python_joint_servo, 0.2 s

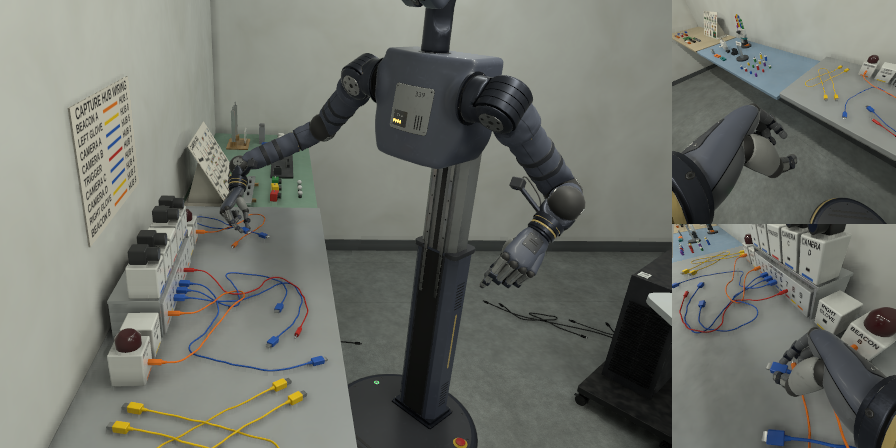R joints -25 48 16 73 107 -62 -39, 321 -472 66, -14 59 -79, 99 8 -11, 0, tips 17 36 124, 15 62 125, 6 40 64, -9 38 59, -20 38 54. L joints -46 13 52 137 70 -67 8, 264 372 240, 19 -49 -85, -93 -37 0, 17, tips 15 -24 124, 15 -69 125, 6 -43 74, -10 -40 66, -22 -39 59. Torso joints 909. Base. Camera 1181 874 776, -63 -67 -40, -74 67 5
right.servo_j([-0.429, 0.836, 0.275, 1.269, 1.859, -1.083, -0.674])
right.gripper.move(0.000)
right.move_thumb(0.017, 0.036, 0.124)
right.move_index(0.015, 0.062, 0.125)
right.move_middle(0.006, 0.040, 0.064)
right.move_ring(-0.009, 0.038, 0.059)
right.move_little(-0.020, 0.038, 0.054)
left.servo_j([-0.796, 0.220, 0.901, 2.386, 1.228, -1.174, 0.144])
left.gripper.move(0.017)
left.move_thumb(0.015, -0.024, 0.124)
left.move_index(0.015, -0.069, 0.125)
left.move_middle(0.006, -0.043, 0.074)
left.move_ring(-0.010, -0.040, 0.066)
left.move_little(-0.022, -0.039, 0.059)
torso.move(0.909)
base.move(0.000, 0.000, 0.000)

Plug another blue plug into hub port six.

right.servo_j([-0.480, 0.865, 0.269, 1.393, 1.785, -0.951, -0.399])
right.move_thumb(0.021, 0.074, 0.102)
right.move_index(0.024, 0.024, 0.103)
right.move_ring(-0.009, 0.038, 0.058)
right.move_little(-0.019, 0.038, 0.054)
left.servo_j([-0.795, 0.220, 0.899, 2.386, 1.227, -1.175, 0.145])
left.gripper.move(0.016)
left.move_ring(-0.010, -0.040, 0.065)
left.move_little(-0.021, -0.039, 0.059)
